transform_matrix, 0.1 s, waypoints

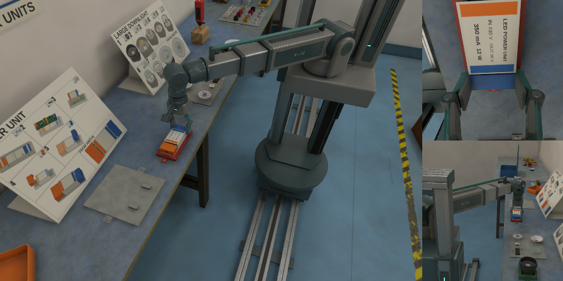R 507 -455 38, 0 0 -100, -1 -100 0, 54. Base. Camera 1201 -77 780, -65 -24 -72, -34 94 0
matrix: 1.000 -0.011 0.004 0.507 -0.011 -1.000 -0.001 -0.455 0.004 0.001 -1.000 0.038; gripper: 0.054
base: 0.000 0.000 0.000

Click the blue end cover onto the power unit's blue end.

matrix: 1.000 -0.014 0.002 0.508 -0.014 -1.000 -0.002 -0.455 0.002 0.002 -1.000 0.026; gripper: 0.039
base: 0.001 0.000 0.000
